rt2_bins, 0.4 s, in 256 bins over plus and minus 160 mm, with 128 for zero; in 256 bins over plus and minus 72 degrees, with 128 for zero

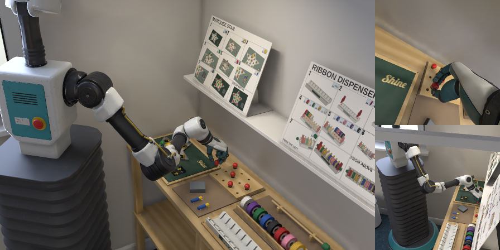R 392 -544 88, 0 -1 -100, 53 -85 1, 15, tips 15 32 124, 24 62 125, 6 63 126, -10 42 56, -22 42 51. Base. Camera -1188 -743 1160, 85 18 -49, 21 -98 1

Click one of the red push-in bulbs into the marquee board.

0 174 189 134 128 128 160 253 128 128 128 128 128 128 128 128 128 128 128 128 128 128 128 128 128 128
